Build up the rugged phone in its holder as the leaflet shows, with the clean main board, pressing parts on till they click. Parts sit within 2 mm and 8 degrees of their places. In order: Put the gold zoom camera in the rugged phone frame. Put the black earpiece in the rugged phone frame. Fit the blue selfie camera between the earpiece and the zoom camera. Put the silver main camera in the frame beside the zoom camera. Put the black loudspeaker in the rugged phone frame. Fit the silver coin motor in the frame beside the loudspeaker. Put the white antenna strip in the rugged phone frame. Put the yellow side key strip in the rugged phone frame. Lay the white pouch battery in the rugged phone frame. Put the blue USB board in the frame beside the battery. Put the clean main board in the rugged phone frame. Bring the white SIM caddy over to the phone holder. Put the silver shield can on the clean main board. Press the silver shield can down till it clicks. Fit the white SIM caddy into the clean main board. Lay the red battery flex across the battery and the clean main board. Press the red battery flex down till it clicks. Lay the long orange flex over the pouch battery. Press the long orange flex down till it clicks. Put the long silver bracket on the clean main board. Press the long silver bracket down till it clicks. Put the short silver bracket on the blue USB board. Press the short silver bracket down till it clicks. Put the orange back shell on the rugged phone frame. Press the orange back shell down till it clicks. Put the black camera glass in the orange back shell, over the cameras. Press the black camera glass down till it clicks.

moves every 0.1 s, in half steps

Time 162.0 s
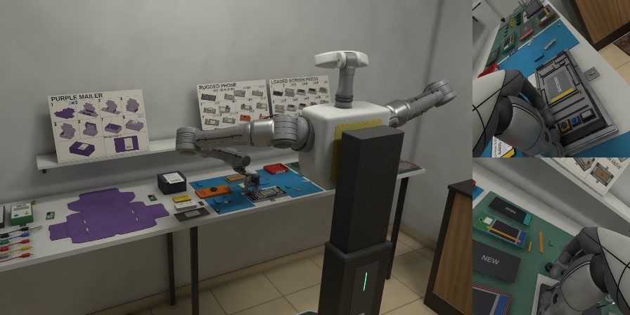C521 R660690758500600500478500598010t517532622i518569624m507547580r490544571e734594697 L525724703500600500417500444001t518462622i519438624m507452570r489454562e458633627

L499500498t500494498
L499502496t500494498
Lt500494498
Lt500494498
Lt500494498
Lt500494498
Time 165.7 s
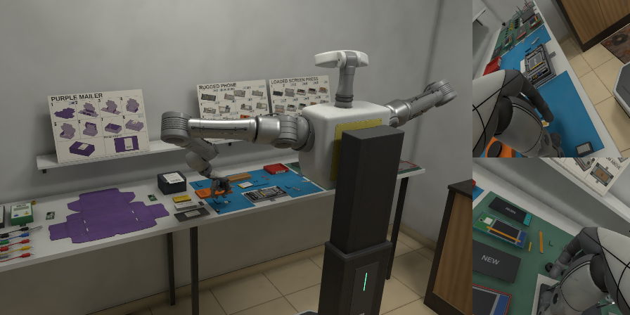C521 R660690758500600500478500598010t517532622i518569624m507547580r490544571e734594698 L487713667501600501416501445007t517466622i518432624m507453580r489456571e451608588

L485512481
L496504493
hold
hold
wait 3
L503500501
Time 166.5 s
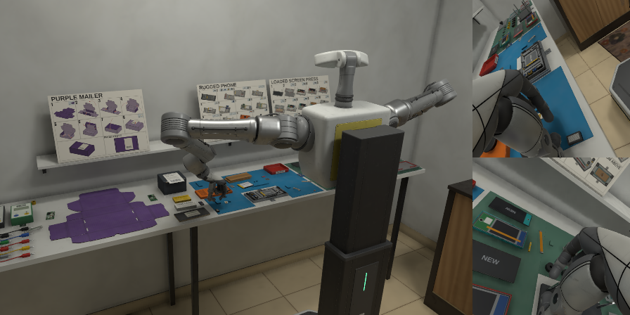C521 R660690758500600500478500598010t517532622i518569624m507547580r490544571e734594698 L484715664500600500416500446007t517466622i518432624m507453580r489456571e451608587

hold
hold
hold
L500506493500502500500
L501514487500506500500
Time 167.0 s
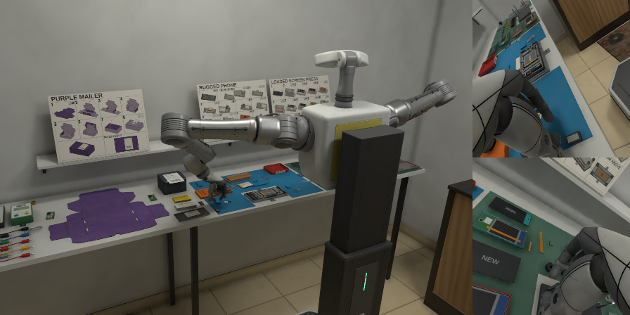C521 R660690758500600500478500598010t517532622i518569624m507547580r490544571e734594698 L484717663500600500415500447007t517466622i518432624m507453580r489456571e451609587

L503522486500508500500
L502526489502506499500
L501530490502504499500
L500528493500504500500
L501524494
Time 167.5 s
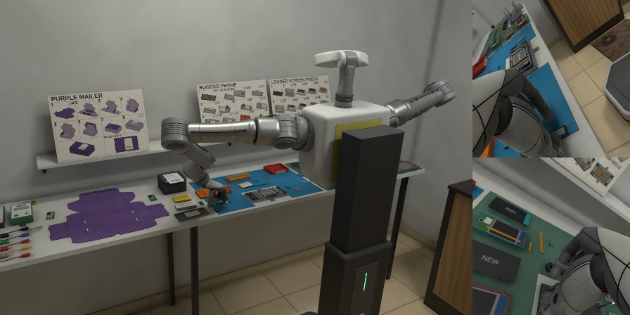C521 R660690758500600500478500598010t517532622i518569624m507547580r490544571e734594698 L485724661501600500413501451007t517466622i518432624m507453580r489456571e451613589

L502520496
L502514499
L502510499
hold
hold
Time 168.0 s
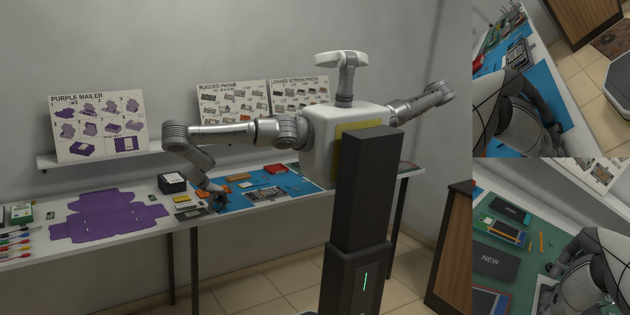C521 R660690758500600500478500598010t517532622i518569624m507547580r490544571e734594698 L485727661501600500413501451007t517466622i518432624m507453580r489456571e451616590

hold
Lt500496500i500503500
Lt501495500i500505500
L499500498t501495500
Lt501495500i501505500
Lt500498500i500505500
Lt500498499i500503498
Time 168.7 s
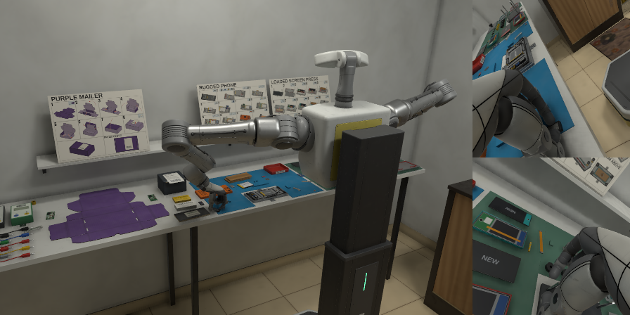C521 R660690758500600500478500598010t517532622i518569624m507547580r490544571e734594698 L485727661501600500413501451000t518461623i519437625m507453580r489456571e451616590

Lt501495498i501505497m500500497r500500497
Li501504497
Lt501494498i501505498m500500496r500500497
Lm500500497r500500497
Lm500500497r500500497
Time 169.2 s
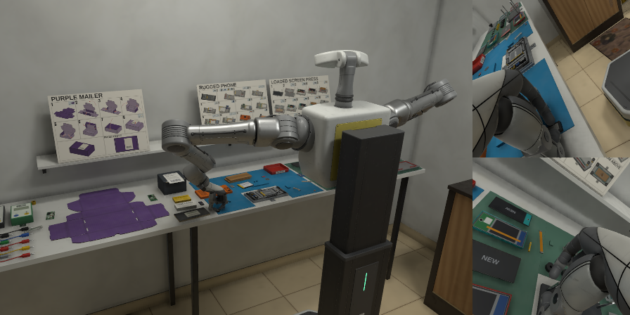C521 R660690758500600500478500598010t517532622i518569624m507547580r490544571e734594698 L485727661501600500413501451000t518461622i519437624m507453575r489456567e451616590

Lm500500497r500500497
Lm500500497r500499497
L502490499
L504472499m500499498r500499498
L521458510
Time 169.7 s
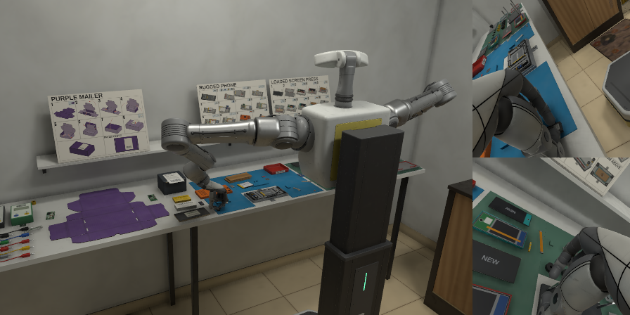C521 R660690758500600500478500598010t517532622i518569624m507547580r490544571e734594698 L485725661501600500413500451000t518461622i519437624m507453571r489455563e451614589

Re498504501 L548454528500498500500e498476523
L575460548
L594468562500496500500
L604476565
L607482566
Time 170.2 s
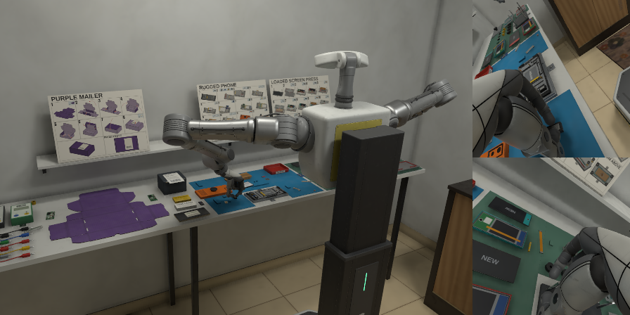C521 R660690758500600500478500598010t517532622i518569624m507547580r490544571e734594697 L504716674500600499414500449000t518461622i519437624m507452570r489455562e451613600

L609486567503496501500
L609488567
L609490567503496498500
L608492568
L608494568502496499500
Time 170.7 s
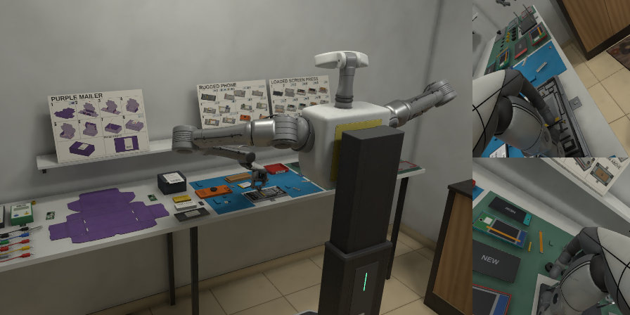C521 R660690758500600500478500598010t517532622i518569624m507547580r490544571e734594697 L533713692500600499415500447000t518461622i519437624m507452570r489455562e455630621

L606494569
L601496565503496501500
L591496557
L572498543502496499500
L553498532
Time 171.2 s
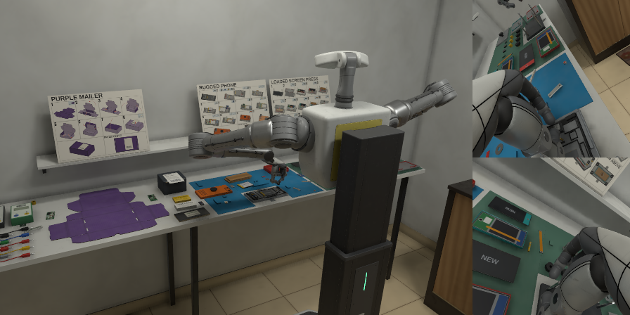C521 R660690758500600500478500598010t517532622i518569624m507547580r490544571e734594697 L559712709500600499417500444000t518461622i519437624m507452570r489455562e468643643

L531498518
hold
L502500499
hold
hold
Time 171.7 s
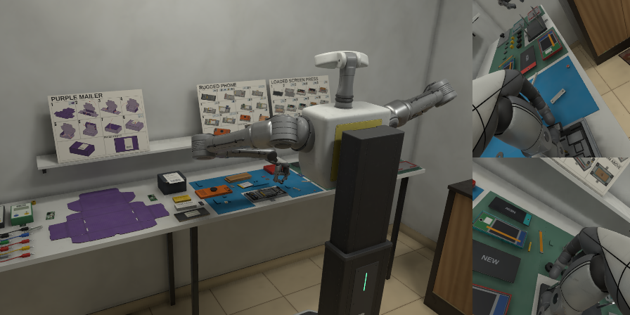C521 R660690758500600500478500598010t517532622i518569624m507547580r490544571e734594697 L562712711500600500417500444000t518461622i519437624m507452570r489455562e471646646

hold
hold
L498498497
hold
L498498497
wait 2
L502510492
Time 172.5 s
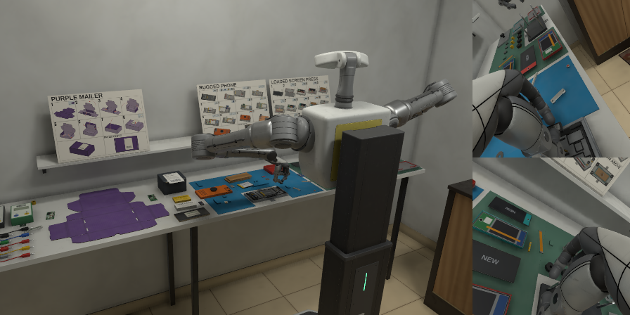C521 R660690758500600500478500598010t517532622i518569624m507547580r490544571e734594697 L561712711500600500417500444000t518461622i519437624m507452570r489455562e470646646

L504522488501498502500
L506532487
L505534489
L504532492
L501528494
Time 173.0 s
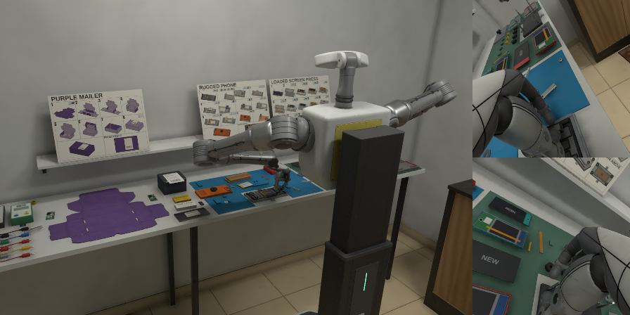C521 R660690758500600500478500598010t517532622i518569624m507547580r490544571e734594697 L563720709500600500418500443000t518461622i519437624m507452570r489455562e472652644

L501520497
L499514498
L502508499
hold
L500500500
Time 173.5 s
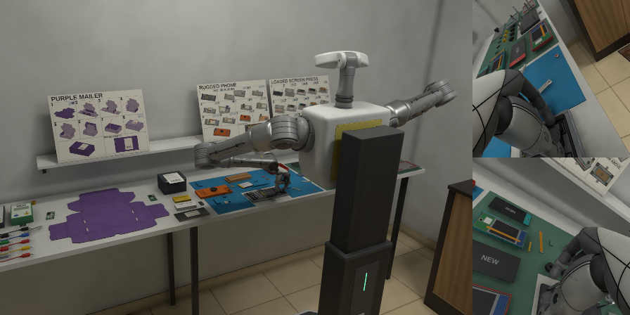C521 R660690758500600500478500598010t517532622i518569624m507547580r490544571e734594697 L563723709500600500418500443000t518461622i519437624m507452570r489455562e473655643

L497498499
L496498498
L495500496
L496500493
L497498492
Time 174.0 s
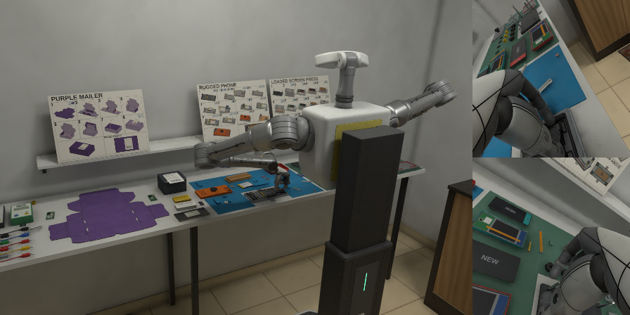C521 R660690758500600500478500598010t517532622i518569624m507547580r490544571e734594697 L562723709500600500418500443000t518461622i519437624m507452570r489455562e473654643

L500500493
L503500493
L504498495
L504498499
hold
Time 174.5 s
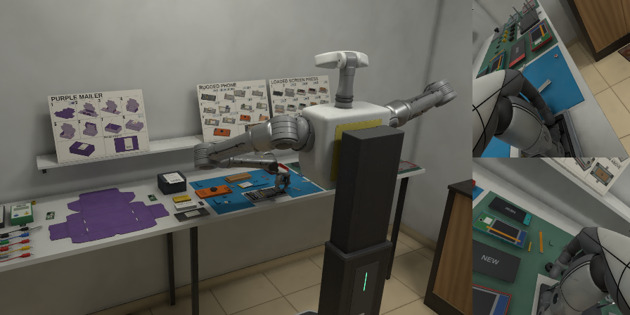C521 R660690758500600500478500598010t517532622i518569624m507547580r490544571e734594697 L563723708500600500418500443000t518461622i519437624m507452570r489455562e473655643

L501498502
L498498501
L497500499
hold
L498502497
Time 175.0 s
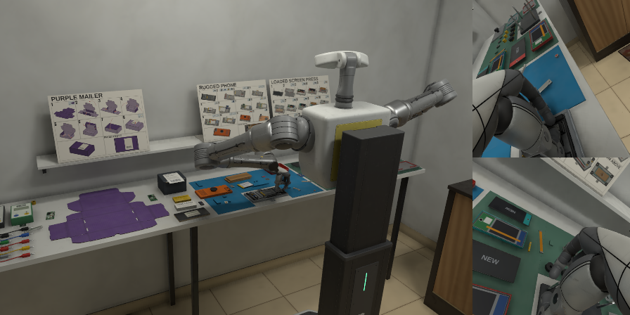C521 R660690758500600500478500598010t517532622i518569624m507547580r490544571e734594697 L563723709500600500418500443000t518461622i519437624m507452570r489455562e473655643

hold
hold
hold
Lt500497499i500503499
Lt500499500i500500501
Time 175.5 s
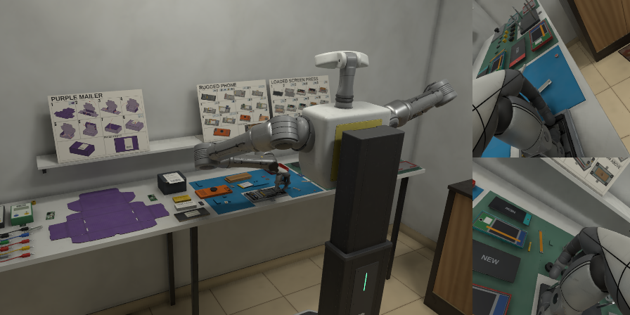C521 R660690758500600500478500598010t517532622i518569624m507547580r490544571e734594697 L563724709500600500418500443000t518461622i519437624m507452570r489455562e473655643

Lt500501500i500499500
hold
Lt500502500i500498500
Lt500502500i500498500
Li500498500
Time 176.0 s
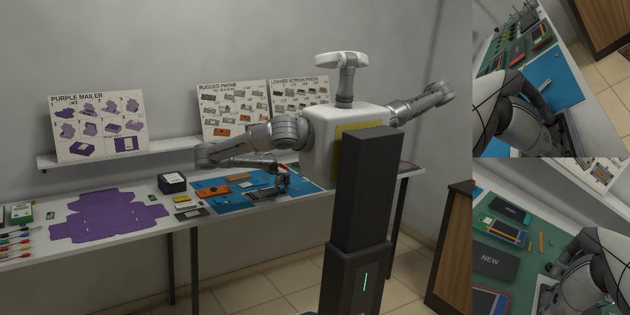C521 R660690758500600500478500598010t517532622i518569624m507547580r490544571e734594697 L563724709500600500418500443003t517463622i519435624m507452570r489455562e473655643

Lt500501500m500501504r500501504
L501492497t500501500m500500506r500501506
L501480497m500500507r500501506
L496466501m500500505r500501505
L492454506m499500504e489460512
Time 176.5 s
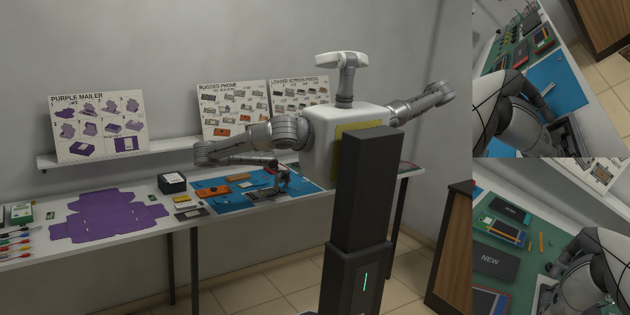C521 R660690758500600500478500598010t517532622i518569624m507547580r490544571e734594697 L563720709500600500418500443004t517464622i519434624m507453578r489456569e473653643

L491452511e488456515
L490460514m500500501e491462516
L491474511e495476511
Le497486507
hold
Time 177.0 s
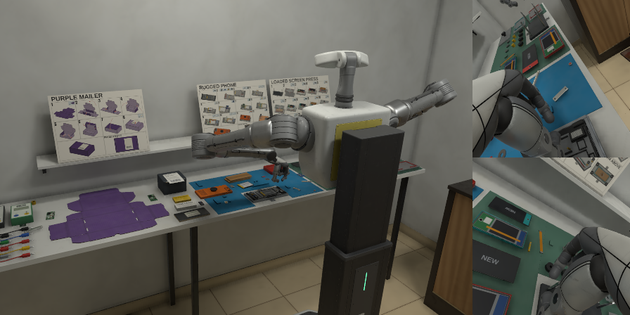C521 R660690758500600500478500598010t517532622i518569624m507547580r490544571e734594698 L560712712500600500418500443004t517464622i519434624m507453580r489457571e471645646

hold
hold
Rt500503500i500496500 L488484493500494500500
Ri500497499 L476468485500490500500
Rt501511497i502488495m500500497r500500497 L455462472502480499500
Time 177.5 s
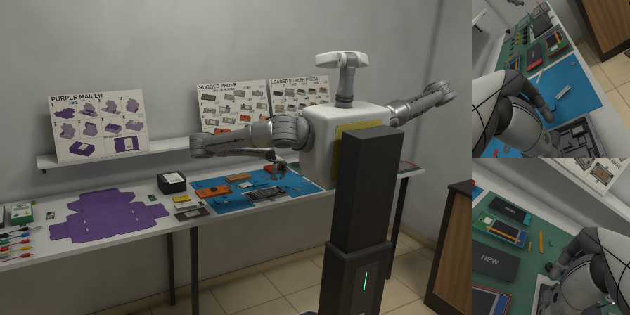C521 R660690758500600500478500598006t517534622i518566623m507547580r490544571e734594697 L557708710500600500421500439004t517464622i519434624m507453580r489457571e468644644

Rt500502500i500499500m500501500r499500500 L433462461502470499500
Rt500505499i500495499m500500499r500500499 L415466451500462500500
Rt499496501i499505502m500500502r500500502 L407470447500458500500
Rm500500501r500500501 L403476445500456500500
R498498497 L400478444498454501500
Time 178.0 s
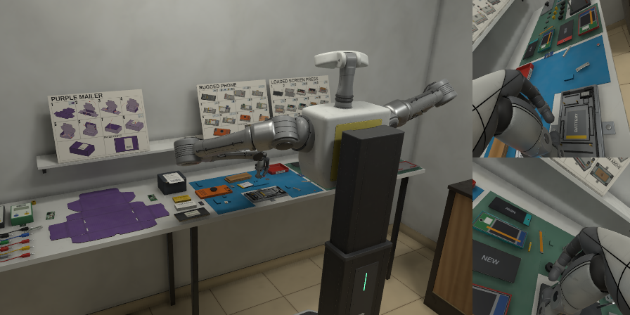C521 R660690758500600500478500597003t517537622i519565623m507547580r489544571e734594697 L537701699500600501444501417004t517464622i519434624m507453580r489457571e457641618

R489500491502490499500t500499501 L400480444498454501500
R476502482502478499500 L398482445500454500500e479460393
R460508469500464500500 L400484444500456500500
R447510461500452500500 L399486442498456501500
R436514454500442500500 L399488442498454501500
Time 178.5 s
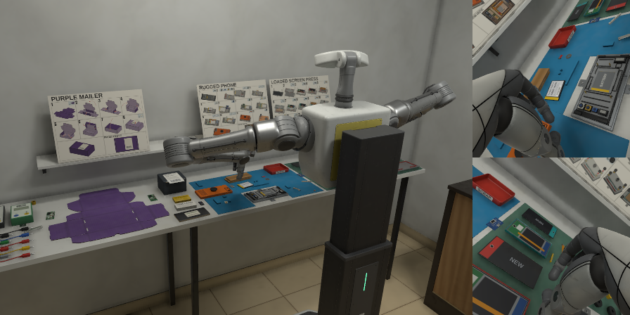C521 R650692751501600501450500587005t517536622i519566623m507547580r489544571e734597699 L508696684500600500486500401004t517464622i519434624m507453580r489457571e453631590

R429514451500438500500 L400488444500454500500
R426516451498436501500 L400488444500454500500
R428518450498434501500 L400488444499454503500
R428520450500434500500 L401490446499454503500
R428522450500434500500 L401490446498454501500
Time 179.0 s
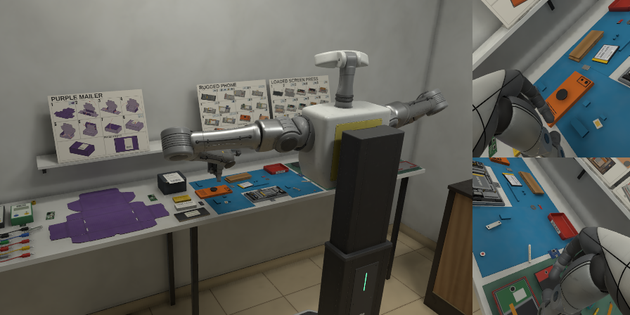C521 R631697739501600501410501544005t517536623i519566623m507547580r489544571e731607706 L482693669500600500528500404004t517464622i519434624m507453580r489457571e455616568

R428524450498436501500 L400490444500454500500
R429528451498436501500 L401490446500456500500
R431532450500436500500e437524571 L409492450498460501500
R432536452500438500500e430520571 L422492456498464501500
R438542457498444501500 L441494465501472502500
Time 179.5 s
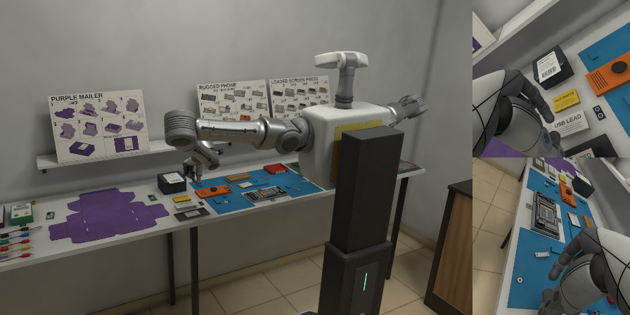C521 R612706726500600501401500488005t517536623i519566623m507547580r489544571e717615722 L458691657501600500561500421004t517464622i519434624m507453580r489457571e459599559

R451546466498454501500 L460496476501482502500
R469544475500468500500 L481496486498490501500
R486538486500484500500
R496522493500494500500
R501508497 L503498498
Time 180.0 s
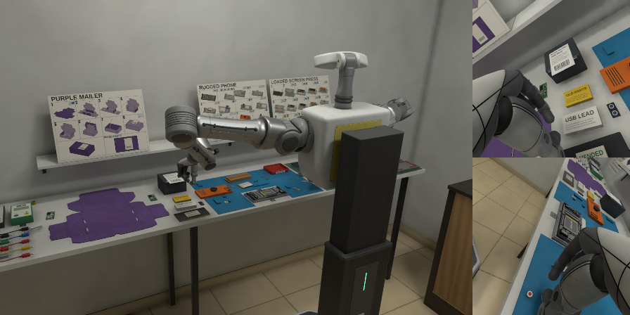C521 R606715722500600500405500468005t517536622i519566623m507547580r489544571e705621730 L454690655501600500566500425004t517464622i519434624m507453580r489457571e461596558

hold
hold
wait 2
L504498499
R504500499
hold
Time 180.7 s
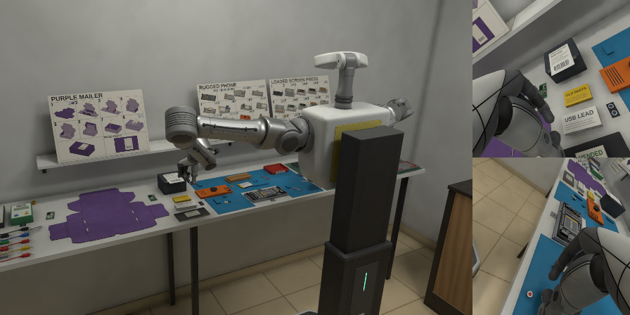C521 R606716722500600500405500468005t517536623i519566623m507547580r489544571e705622730 L454691655501600500566500424004t517464622i519434624m507453580r489457571e460596558

hold
hold
R502506492
R504514485
R507522481
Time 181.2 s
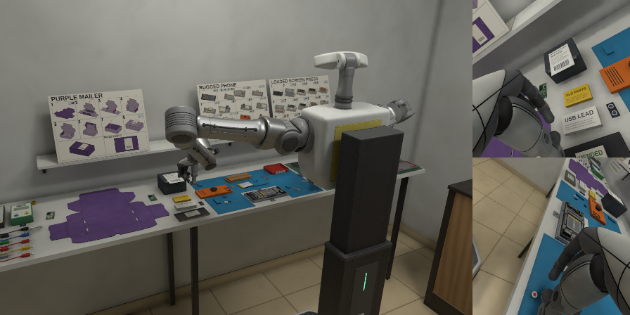C521 R607717721500600500405500468005t517536623i519566623m507547580r489544571e706623730 L454691655501600500565499424004t517464622i519434624m507453580r489457571e460596558

R508526483
R506528487
R503528493
R502526496
R502520499
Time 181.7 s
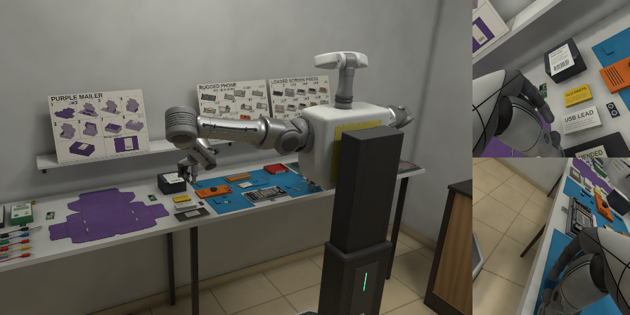C521 R607725718500600500405500468005t517536622i519566623m507547580r489544571e706630729 L454691655501600500565499424004t517464622i519434624m507453580r489457571e460596558

R502514499
R502510499
hold
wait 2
Rt501504500i500497501
Rt501505500i500496501
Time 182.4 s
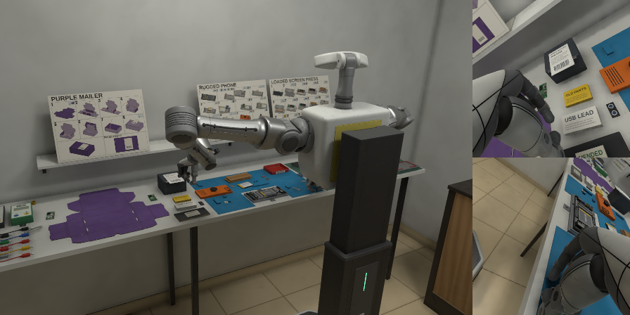C521 R607727718500600500405500468005t517536623i519566623m507547580r489544571e706631728 L454691655501600500565500424004t517464622i519434624m507453580r489457571e460596558

Rt501505500i500495500
Rt501505500i501494500
Rt501505500i501494500
Rt501505500i501495500
Rt500502499i500498499
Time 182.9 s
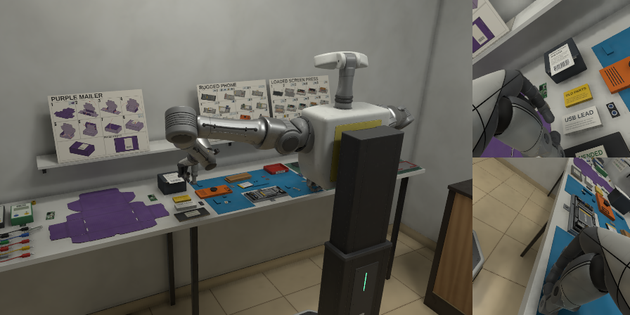C521 R607727718500600500405500468000t519544623i520558625m507547580r489544571e706631728 L454691655501600500565500424004t517464622i519434624m507453580r489457571e460596558

Rt501506498i501494497m500500497r500500497
Rt500504499i500496498
Rt500504499m500500496r500500497
Rm500500497r500500497
Ri501496498m500500497r500501497
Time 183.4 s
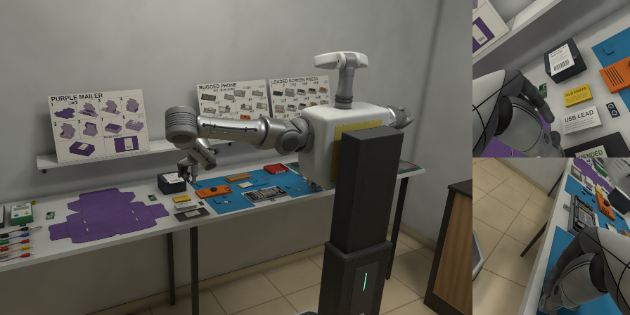C521 R607727718500600500405500468000t519545623i519557624m507547575r489544567e706631728 L454691655501600500565500424004t517464622i519434624m507453580r489457571e460596558

Ri501497498
Rt501503498
hold
Rt500502499
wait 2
Rt500501499i500499499
Rt499496500i499503500m500500502r500499502
Rt499491500i499508500m500499504r500499505
Rt499490500i499509500m500499504r500499505
Rt499494500m500500502
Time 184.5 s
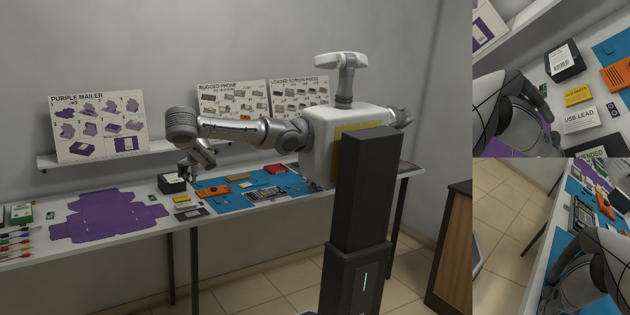C521 R607727718500600500405500468002t517537622i519564624m507546578r489544570e706631728 L454691655501600500565500424004t517464622i519434624m507453580r489457571e460596558

Rm500501502
R502494499r500500501
R502484499
R500468500
R499456506
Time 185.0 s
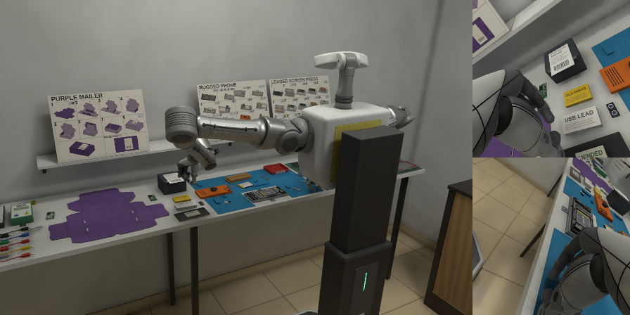C521 R607724718500600500405500468006t517535622i519567624m507547579r489543571e706629729 L454691655501600500565500424004t517464622i519434624m507453580r489457571e460596558

R498454508
R497460509
R498474508
R501488504
hold
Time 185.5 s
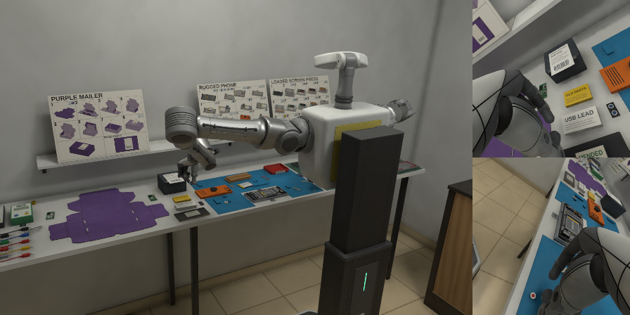C521 R607716721500600501405500468006t517535622i519567624m507547580r489543572e706622730 L454691655501600500565500424004t517464622i519434624m507453580r489457571e460596558

hold
R502500496
R502498496498498501500
hold
R502498499500500500500
hold
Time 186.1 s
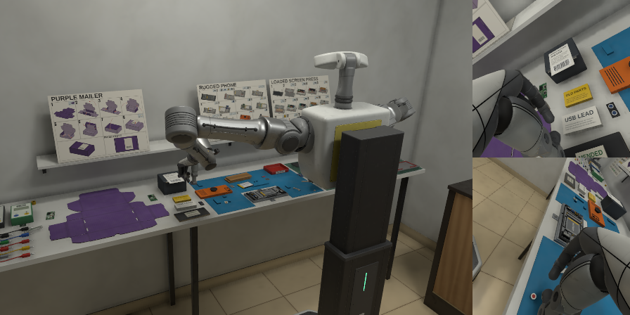C521 R607715720500600500405500468006t517535622i519567624m507547580r489543572e706622730 L454691655501600500565500424004t517464622i519434624m507453580r489457571e460596558

hold
R503510493
R504524488
R506534487
R505536489
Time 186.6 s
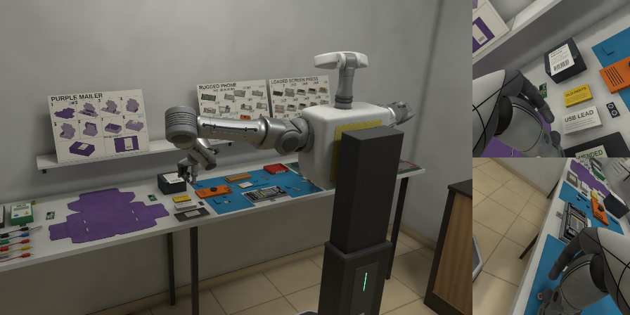C521 R607720719500600500405500468006t517535622i519567624m507547580r489543572e706626729 L454691655501600500565499424004t517464622i519434624m507453580r489457571e460596558

R504534492
R502528496
R502520499
R502514499
hold
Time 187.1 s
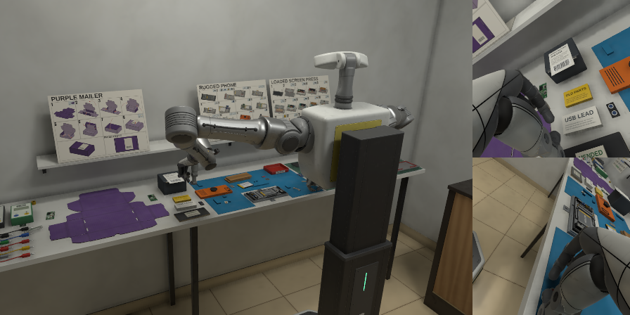C521 R607727718500600500405500468006t517535622i519567624m507547580r489543572e705631729 L454691655501600500565500424004t517464622i519434624m507453580r489457571e460596558

hold
hold
Rt501503500i500498500
Rt501504500i500497500
Rt501504500i500497500
Rt500504500i500497500
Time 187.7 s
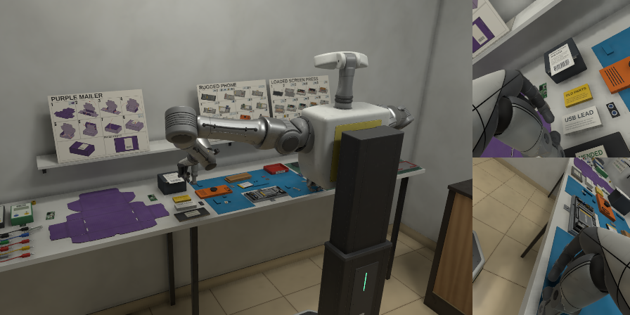C521 R607727718500600500405500468001t518538622i519565624m507547580r489543572e705631728 L454691655501600500565500424004t517464622i519434624m507453580r489457571e460596558

Rt500504500i500497500
Rt501504500i501497500
Rt501504500i501496500
Rt500504500
Ri500496500
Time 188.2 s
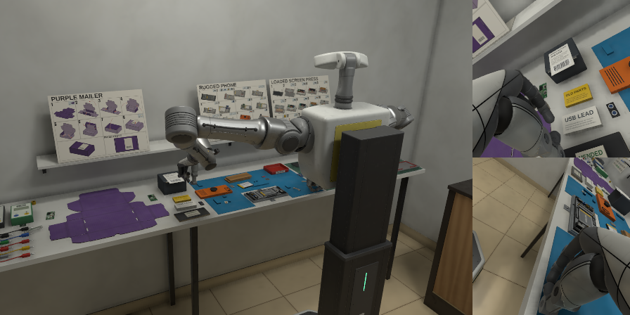C521 R607727718500600500405500468000t519544622i520560624m507547580r489543572e705631728 L454691655501600500565500424004t517464622i519434624m507453580r489457571e460596558

Ri500496500
Rt500502500i500499499r500500499
Rt501506498i501496497m500500497r500500497
Rt501504499i501498498
Ri500497499m500500496r500500497
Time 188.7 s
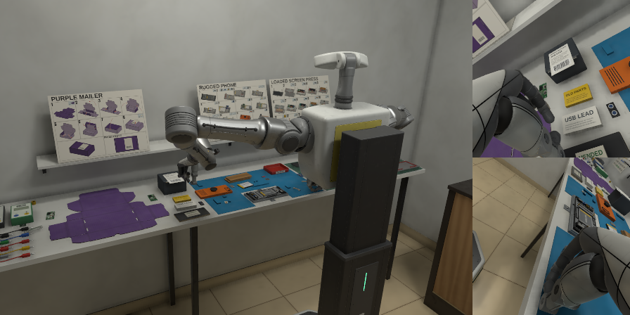C521 R607727718500600500405500468000t519546622i520559624m507547577r489543569e705631728 L454691655501600500565500424004t517464622i519434624m507453580r489457571e460596558

Rm500500497r500500497
Ri500497499r500501497
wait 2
Ri500498499m500500499
hold
Rt500502499
hold
Rt500501499i500499499m499500501
Rt499496499i500503499m499500502r500500502
Rt498491500i499507500m500500506r500499505
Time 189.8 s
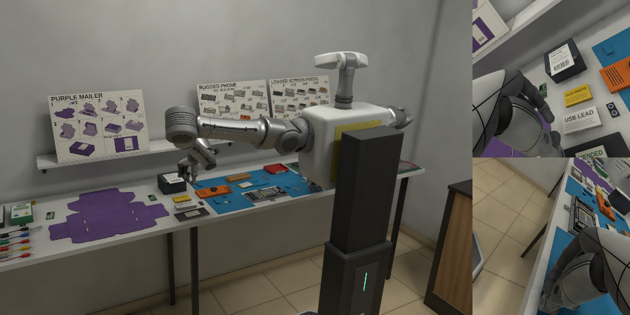C521 R607727718500600500405500468000t519546622i519559624m507547574r489544566e705631728 L454691655501600500565500424004t517464622i519434624m507453580r489457571e460596558

Rt498490500i499508500m500500506r500499505
Rm500499503
Rm500500501
R501494497r500500501
R501482497
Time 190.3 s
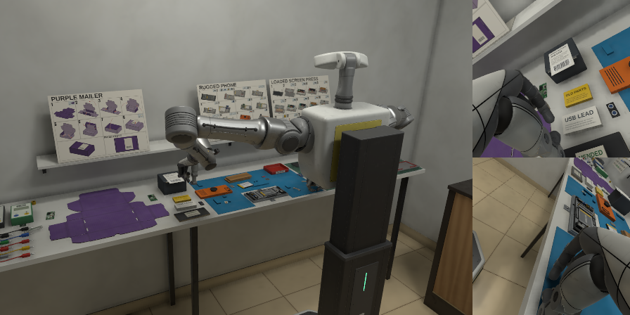C521 R607727718500600500405500468006t517535622i518568623m507547580r489543571e705631728 L454691655501600500565500424004t517464622i519434624m507453580r489457571e460596558

R501468502
R501456504
R498454508
R497462509
R498474508
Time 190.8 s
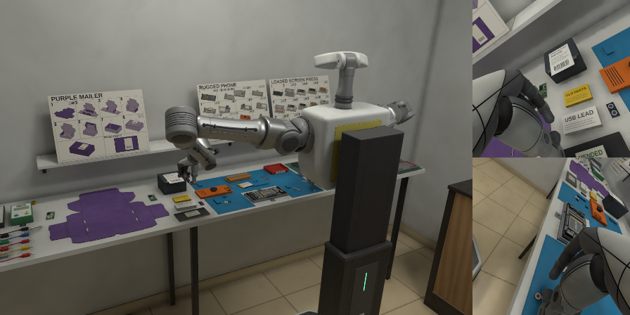C521 R607717720500600500405500468006t517535622i518568623m507547580r489543571e706624729 L454691655501600500566500424004t517464622i519434624m507453580r489457571e460596558

hold
R502496499
hold
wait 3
R503498501
hold
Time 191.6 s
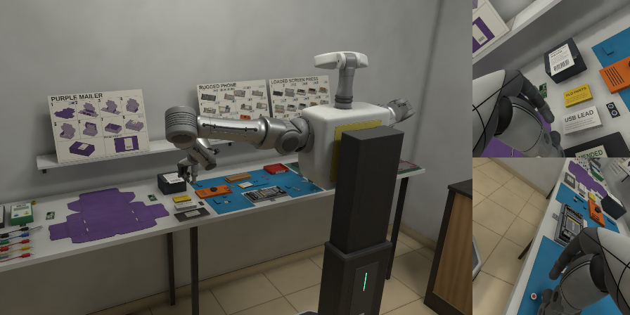C521 R607715720500600500405500468006t517535622i518568623m507547580r489543571e706622730 L454691655501600500565500424004t517464622i519434624m507453580r489457571e460596558

hold
hold
R503510493
R504524488
R504534485
R504536488
